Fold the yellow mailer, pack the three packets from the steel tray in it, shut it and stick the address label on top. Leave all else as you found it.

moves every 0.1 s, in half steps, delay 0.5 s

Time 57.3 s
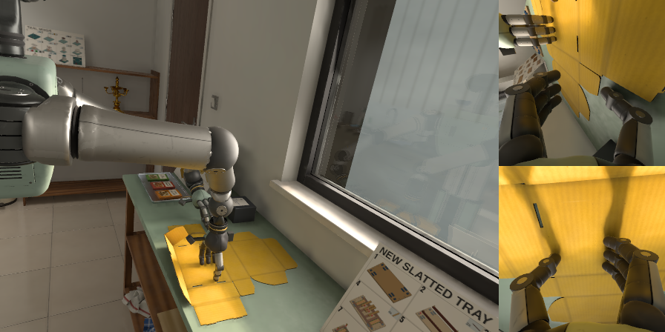C518 R493662465499600501460499592067t500457645i523540647m500542647r477541646e488544406 L484656528548555431485582555062t500539645i523459647m500459647r477459647e398573535

Rm500496500 L506498483
L504496488500502500500
Rt500503501 L503496490t500501500
Ri500515500r500501500 L503492490
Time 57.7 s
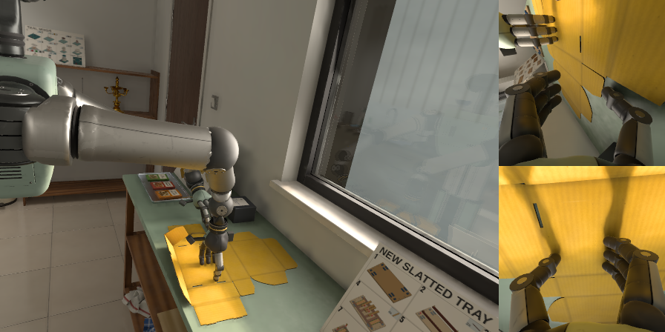C518 R493662465499600501460499592067t500457645i523540647m500542647r477541646e488544406 L486655525547554431485582555065t500542645i523459647m500459647r477459647e398573535

L503486490500500500500t500498500
L503480490503500501500t500496500
Ri500514501 L505472485505500502500t500494500
Ri500511501m500496501 L510466477509500505500t500493500
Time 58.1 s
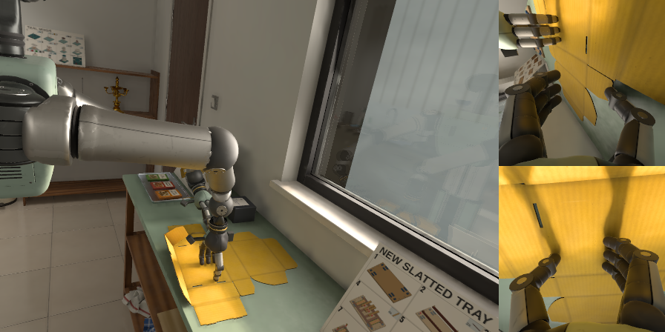C518 R493662465499600501460499592067t500457645i523540646m500542647r477540646e488544406 L487654523546555431485582555070t500547645i523459647m500459647r477459647e397573536

L515462466514500507500t500492500
Rt500504501i500510501r500502501 L518462454518498508500t500491500
Ri500509501 L524466446518498508500t500491500
L525476438514500507500t500491500
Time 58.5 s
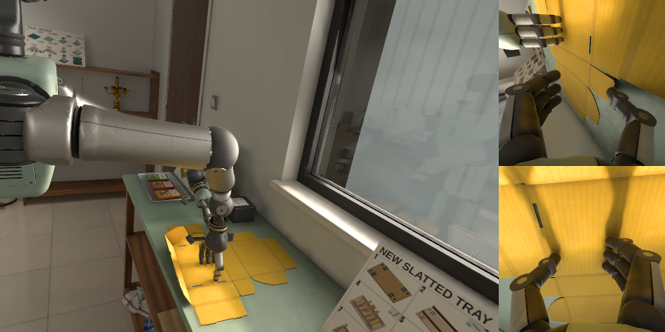C518 R493662465500600501460499592067t500457645i523544646m500541646r477540646e488544406 L487651522546557432484581557071t500548645i523459647m500459647r477459647e393572539

Ri500508502m500496501 L527488433514500507500t500493500
L527496438514500507500
Ri500507501 L524508441511500506500
Rt500504500i500506501 L523518448509500505500t500501501
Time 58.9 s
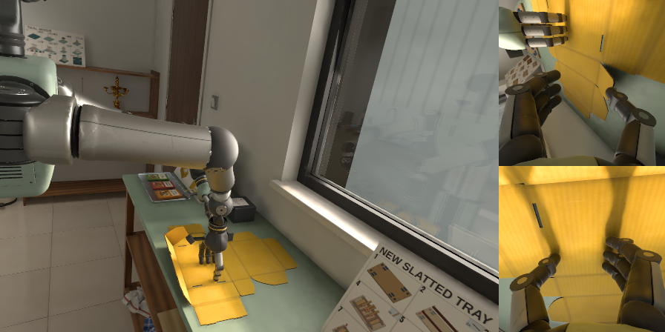C518 R493662465500600501460499592067t500456645i523544646m500541646r477541647e488544406 L489643517544568441478571567069t500546645i523459647m500459647r477459647e389569543

Ri500505501 L526526462501502508500t500503501
Rm500495500r500501500 L531530475492504512500t500504501
Ri500504501 L530534484488506513500t500504501
L527534492485506512500t500504500
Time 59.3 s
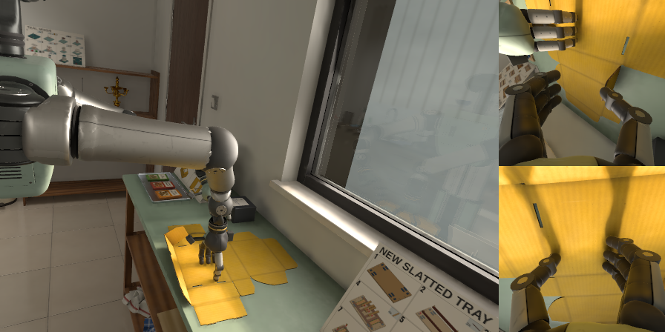C518 R493662465500600501460499592067t500457645i523544647m500542647r477541647e488544406 L495640504540576449474562574060t500537644i523459647m500459647r477459647e395568540

Ri500503501 L522532496485506510500t500504500
Rt500505500 L520518501489504504500
Ri500502501 L513504506t500503500
hold
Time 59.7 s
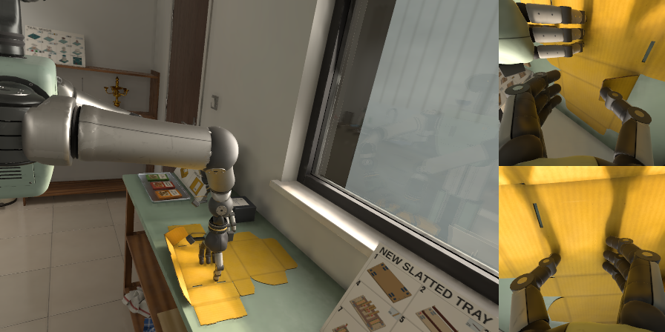C518 R493662465500600501460499592067t500457645i523544647m500541647r477541647e488544406 L500646497533578447472562574062t500539645i523459647m500459647r477459647e407568530

Ri500501501
Ri500500501
Rt500506501
Ri500500501r500502500
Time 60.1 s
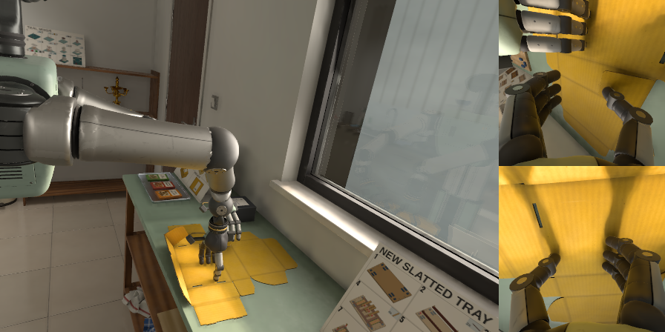C518 R493662465499600501460499592067t500457645i523544647m500541647r477541647e488544406 L505651496527574439471567568066t500543645i523459647m500459647r477459647e421565515

Ri500499501 L499502498
Lt500500499
Ri500498501
Rt500507501
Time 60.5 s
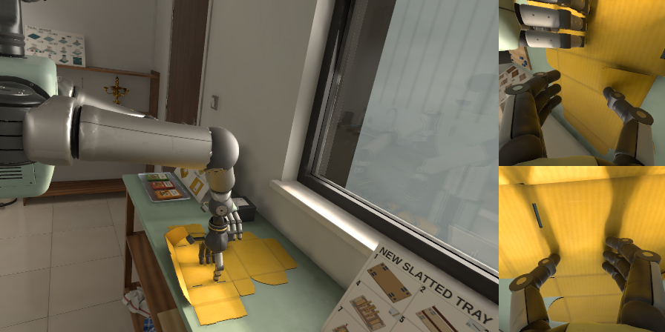C518 R493662465500600501460499592067t500456645i523544647m500541647r477541647e488544406 L505651496527575439471567569066t500543645i523459647m500459647r477459647e421565515

Ri500497501
hold
Rt500508500 L497494503t500504500i500496500m500496500r500496500
Ri500496501 L495480510t500508501i500493500m500493500r500493500
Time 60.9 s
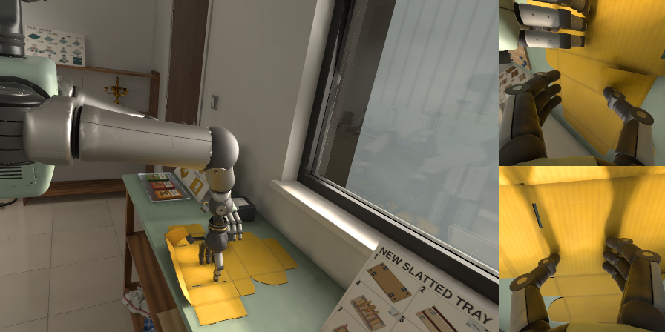C518 R493662465500600501460499592067t500456645i523543646m500541646r477541647e488544406 L505651496527575439471567569066t500543645i523459647m500459647r477459647e421565515

L490464523t500513500i500490500m500490500r500490500
Ri500495501 L482448537t500517500i500489500m500489500r500489500
L470442549500502500500t500515500i500488500m500488500r500489500
Rt500509500i500494501 L459442553506508500500t500511500i500488500m500488500r500488500
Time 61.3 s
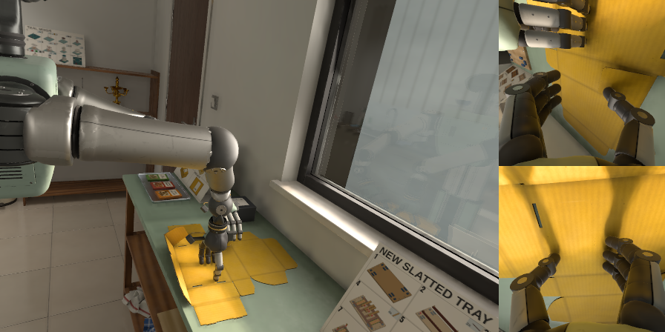C518 R493662465500600501460499592067t500456645i523543646m500541646r477541647e488544407 L504651497527575439471567569067t500544644i523459647m500459647r477458647e421565515

L443456542514518497500t500509500i500488500m500489500r500488500
Ri500493502r500501500 L428474524526530494500t500508500i500489499m500489499r500489499
L410486512536540492500t500509500i500489499m500489499r500490499
Rm500497500 L401490505542546492500t500507501i500491500m500491500r500492500e433468559
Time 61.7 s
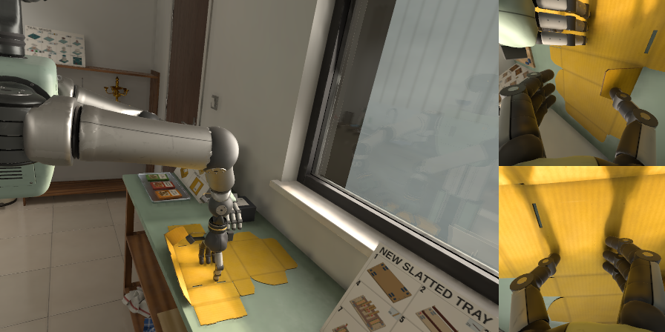C518 R493662465500600501460499592067t500456645i523543646m500541646r477541647e488544407 L501641504527575439471566569095t500559645i523446647m500446647r477446647e414561526

Ri500492501r500499500 L396494502542550492500m500494500r500494500e436458551
Rt500510499 L395494501542550492500t500504500i500498500e441456542
L396506498538550494500e449460533
Ri500491501 L401526494533548496500
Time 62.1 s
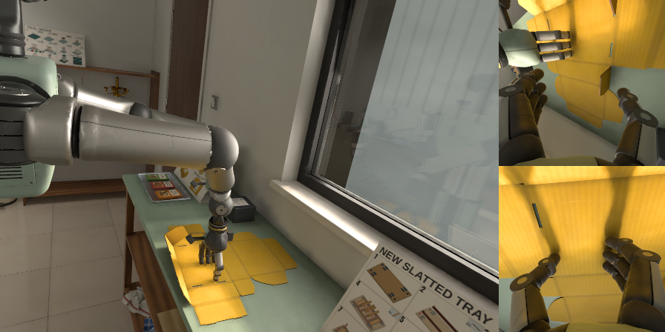C518 R493662465500600501460499592067t500456645i523543647m500540647r477542647e488544406 L485634511519584450489553584120t500569645i523432647m500432647r477432647e400557540

Rt500510500m500499501 L405546488526546500500
Ri500491501 L408558485522546502500
Rm500500501 L412562485519544503500
Ri500490501 L412562485519542503500
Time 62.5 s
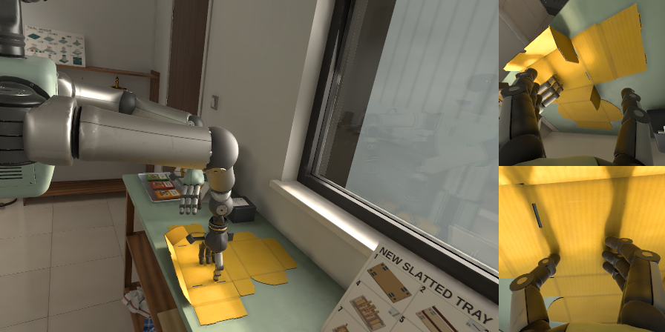C518 R493662465499600501460499591065t500457645i523543646m500539646r477541646e488544406 L462634513511596473525524594126t500575645i523426647m500426647r477426647e386548550

Rt500510500m500501501 L419558487518540502500
L423558485516538502500
Ri500489501 L440556489514530503500e497518497
Rm500502500 L470548495509516501500
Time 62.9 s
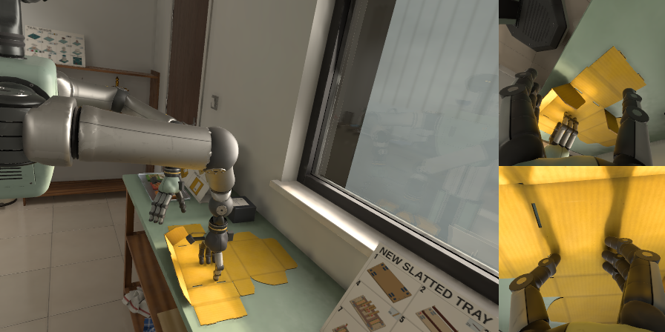C518 R493662465499600501460499591065t500457645i523543647m500539646r477541646e488544406 L442645510504599488556508582126t500576645i523426646m500426647r477426647e379551553

L490536497503506501500
L500524500
Ri500488500m500503500 L504514500
Rt500510501m500503501
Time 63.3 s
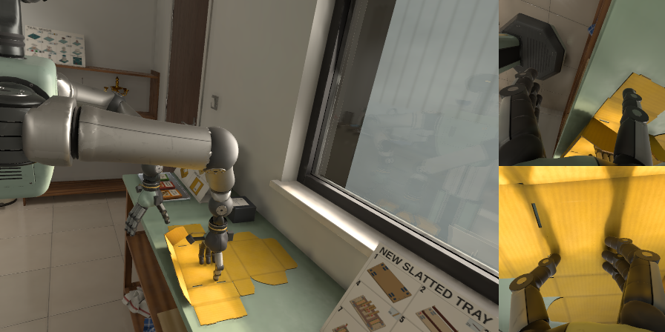C518 R493662465499600501460499591065t500457645i523543647m500539647r477541646e488544406 L425658508501600499577500564126t500576645i523426646m500426647r477426647e376555553

Rm500503501 Lt500499500
Ri500487500m500503501
Lt500499500
L504502500t500499500
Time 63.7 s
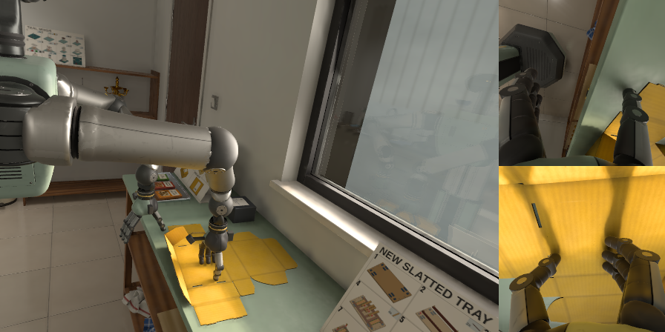C518 R493662465499600501460499591065t500457645i523543647m500540646r477541646e488544406 L424663508500600500578499562126t500576645i523426646m500426647r477426647e376558552

R497536493i500486500m500504501 L512502502
R497538493 L517500504t500499500
L520502507
Rt500511500 L517502506
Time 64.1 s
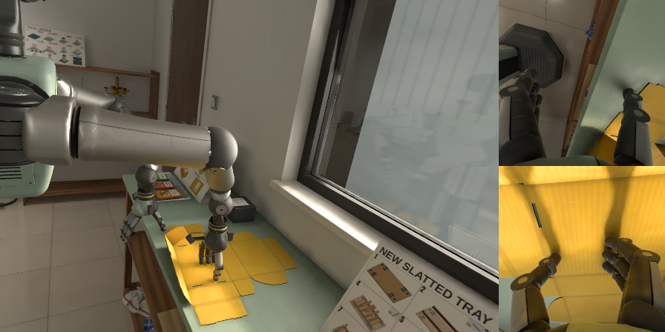C518 R493662465500600501460499591065t500457645i523543647m500540647r477541646e487544407 L424664508501600501578499562126t500576645i523426646m500426647r477426647e376558552

R496538491i500485500m500505501 L510500503
L505498502t500501500
Rt500511499 L504496500t500502499
L504492500t500503499
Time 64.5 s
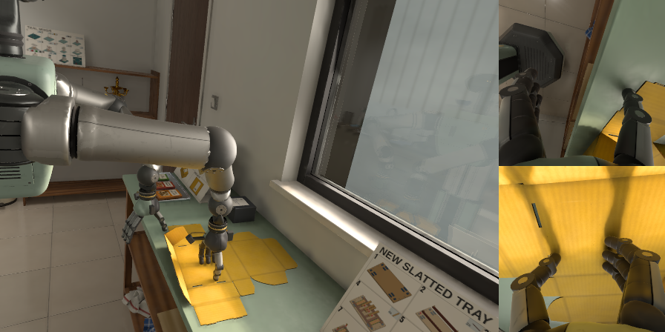C518 R493662465500600501460499591065t500457645i523542647m500540647r477541646e487544407 L427663509501600501578499562126t500575645i523426646m500426647r477426647e378558551

Ri500484500 L504486499
Rm500506501 L506476498t500504499
L507468495
Ri500483500 L508460493t500505498
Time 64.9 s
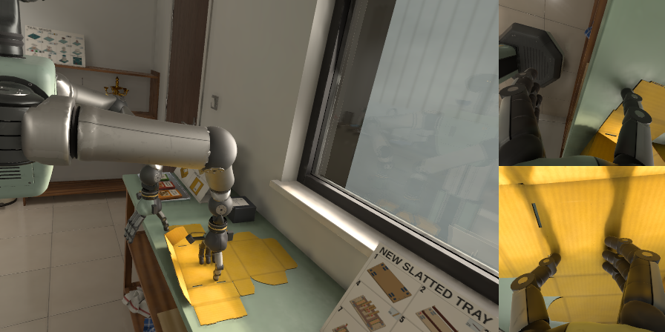C518 R493662465500600501460499591065t500457645i523543647m500540647r477541646e487544407 L427663510501600500578499562126t500573646i523426646m500426647r477426647e378557551

L510456487
Rm500507501 L513452484t500506497e517472500
L513454478t500501500e527460498
L514458475t500499501e533454496
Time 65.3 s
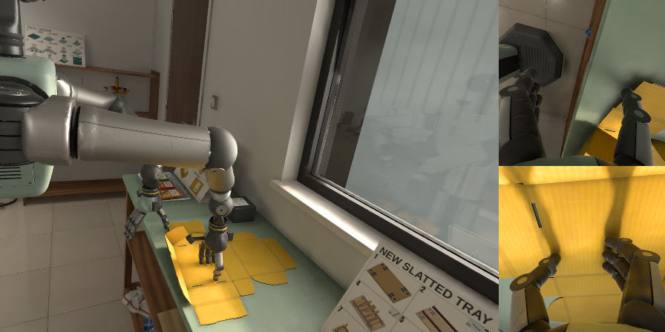C518 R493662465499600501460499591065t500457645i523543647m500540647r477541646e488544407 L428658509500600500578500562126t500573646i523426646m500426647r477426647e378555552

L513466473t500498501e533466491
L497480482495500498500e495484504
Rt500510500 L467502498484500493500
L449528522470500488500
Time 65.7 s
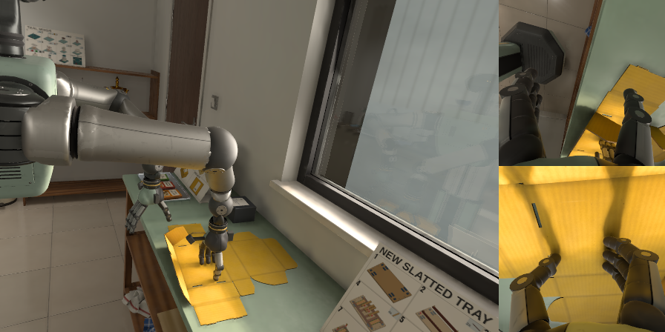C518 R493662465499600501460499591066t500457645i523540647m500541647r477541646e488544407 L430649506501600500578499562126t500578644i523426646m500426647r477426647e381549552

L455552550457502483500
L468564566453502480500
L476566565455500479500
L489550549463500482500
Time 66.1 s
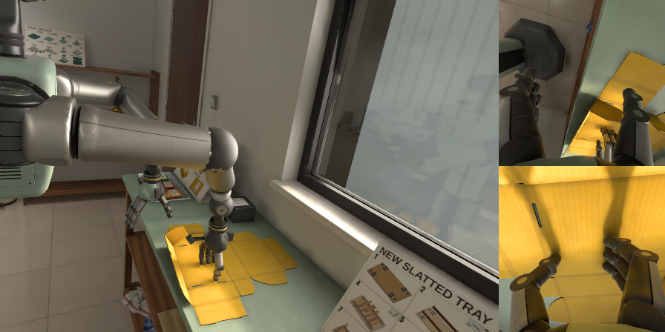C518 R493662465499600501460499591066t500458645i523541647m500541647r477541646e488544407 L428645503503600496578501562126t500576645i523426646m500426647r477426647e378545554

Ri500486499m500508500 L504530531478500487500
L526512518491500493500
Ri500487499 L547504516
Rt500510501i500487500 L553496509
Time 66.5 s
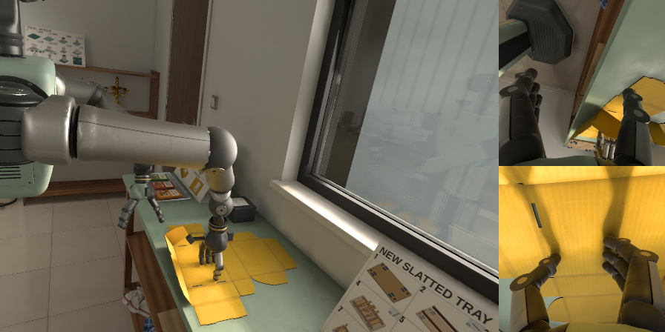C518 R493662465499600501460499591065t500457645i523540647m500540647r477541646e488544406 L420657513515592464579511560126t500576645i523426646m500426647r477426647e350550557

Ri500488500m500506501 L548484492
Ri500489501 L535464475503498503500e527484502
Ri500490501m500505501 L524438467509500505500
L522424457516500507500
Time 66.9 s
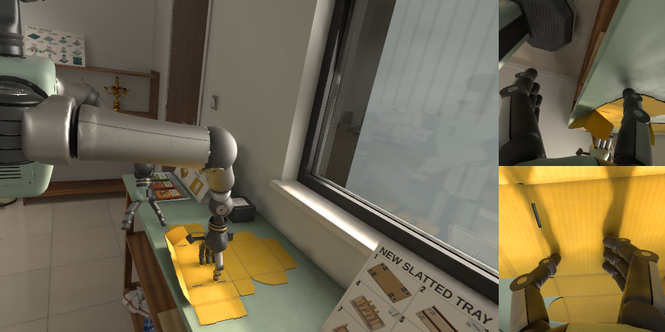C518 R493662465500600501460499592067t500457645i523539646m500542646r477541646e488544407 L425660518520587454580512559126t500576645i523426646m500426647r477426647e350553557

Rt500509500i500491501 L525424443521500509500
L532436427524500512500
Ri500492501m500504501 L539454418524500512500
Rr500499501 L539480414524500512500
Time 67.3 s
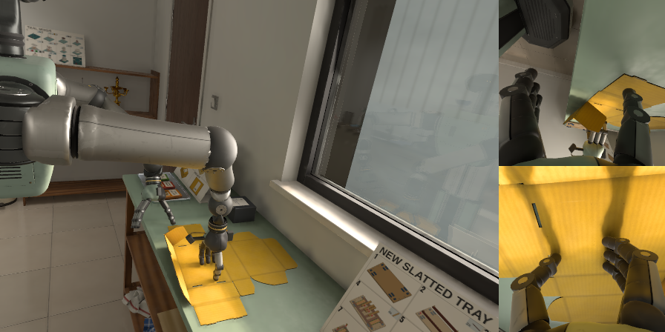C518 R493662465500600500460500592067t500458645i523538646m500542646r477541646e487544407 L432653515519588457580512559126t500576645i523426646m500426647r477426647e356550557

Rt500508500i500492501 L538502412524500512500e637500455
Ri500493501m500503501 L534526422516500509500e618508449
L532542434508500503500
Rt500507500i500494501m500502501 L523548450
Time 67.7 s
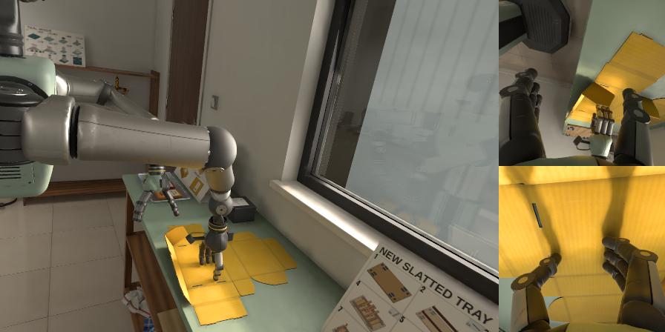C518 R493662465500600500460499592067t500458645i523539646m500543646r477541646e487544407 L438639501513595472579507561126t500576645i523426646m500426647r477426647e370545556

L516546464
L509532479
Rt500507500i500495501m500501501r500499500 L505514491
L496488512497500499500
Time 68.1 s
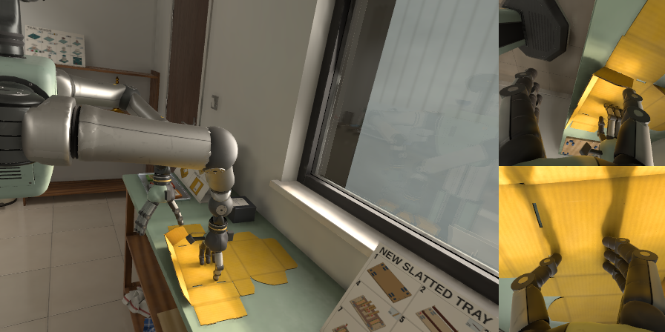C518 R493662465500600501460499591067t500458645i523539647m500543647r477542647e487544407 L446643484507599485578504562126t500576645i523426646m500426647r477426647e394547546

Rt500506500i500496501 L484456541495500498500
L473434567492500497500
Ri500497501m500500501 L468426582490500497500
L469422575493500498500
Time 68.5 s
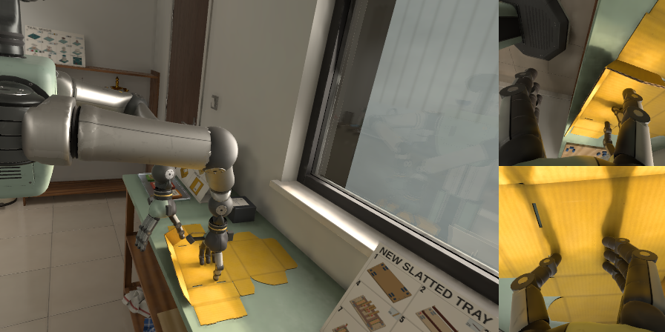C518 R493662465500600501460499591067t500458645i523539647m500542647r477541647e488544407 L448650479507599485578504562126t500576645i523426646m500426647r477426647e399552542

Ri500498501r500499500e493524509 L480410553e437438525
Rm500500501e493524509 L491426527e468444512
Ri500499501 L499464509
Ri500500501
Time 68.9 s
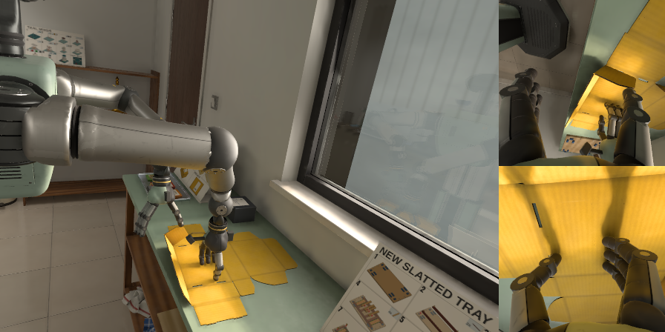C518 R493662465500600501460499591067t500458645i523539647m500542647r477541647e488544406 L442638491510597480578505562126t500576645i523426646m500426647r477426647e384545552

Ri500500501m500499500
Ri500501501
hold
Rt500506501r500499500
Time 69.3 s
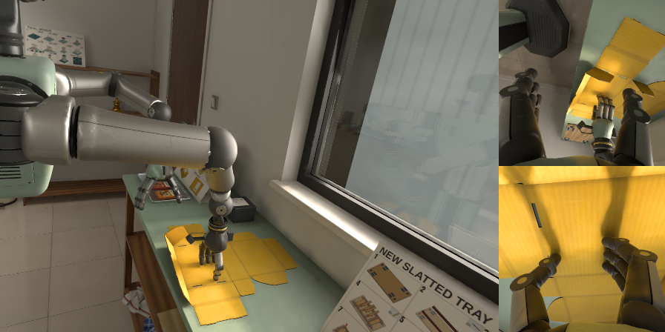C518 R493662465500600501460499591067t500458645i523539646m500542647r477541647e488544407 L439624499510597479578505562126t500576645i523426646m500426647r477426647e375535555

Ri500502502 L504500499
Rm500498501 L506500498
Rt500505501i500503502
Ri500504502
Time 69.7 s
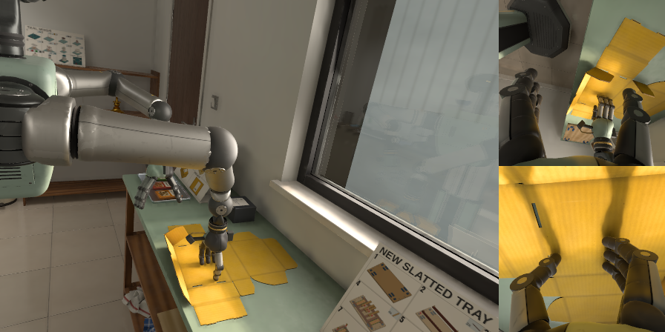C518 R493662465500600501460499591067t500458645i523539646m500542646r477541646e488544407 L439624499510597479578506562126t500576645i523426646m500426647r477426647e375535555

hold
Ri500505502m500497501 L500504500
L488530507505500502500
Ri500506502 L474560515513500506500
L461586522518500508500
L453600527523500510500
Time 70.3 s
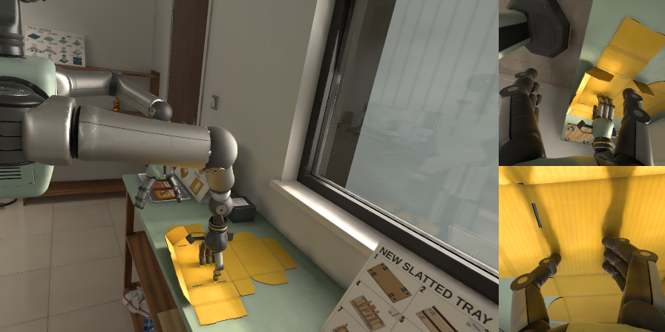C518 R493662465500600501460499591067t500458645i523539646m500542646r477541646e487544407 L439624499510597479578506562126t500576645i523426646m500426647r477426647e375535555

Ri500507501 L453602527523500510500e519538493
Rt500504500m500496500 L462594524518500508500e520534490
Ri500508501r500500501 L479580519512500504500e513536490
Rm500495501 L497566514
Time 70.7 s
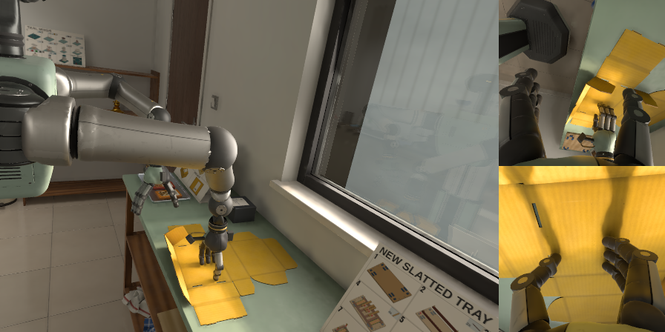C518 R493662465500600501460499591067t500458645i523539646m500542647r477541646e487544407 L434635502506599486578503562126t500576645i523426646m500426647r477426647e376540555

Ri500509502 L508548510
L509536507
Rm500494501 L513518506
Rt500503501i500510502r500501500 L517506504
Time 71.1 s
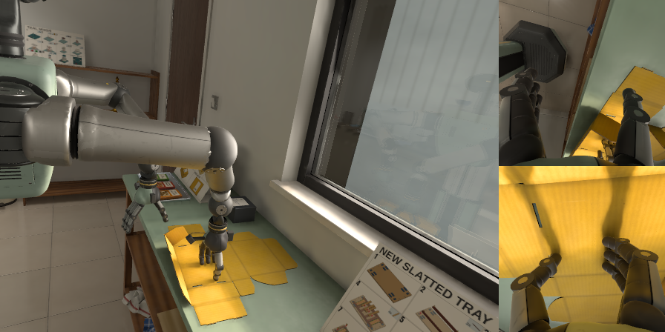C518 R493662465500600501460499591067t500458645i523539646m500542646r477541646e487544407 L425656508501600500578500562126t500576645i523426646m500426647r477426647e380548553

L515502505
Ri500511501 L515502505
Rm500493500 L512502504499500503500
Ri500512501 Lt500505498
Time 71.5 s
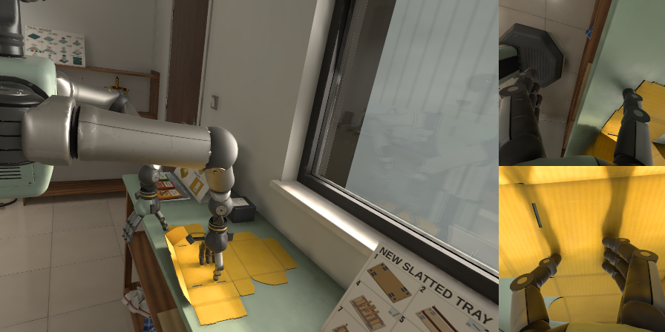C518 R493662465500600501460499591067t500458645i523539646m500542647r477541647e488544406 L427663509501600500578499562126t500576645i523426646m500426647r477426647e381552552

hold
Rt500502501 Lt500507497
Ri500513501m500492500 Lt500508497
L510502503t500508496
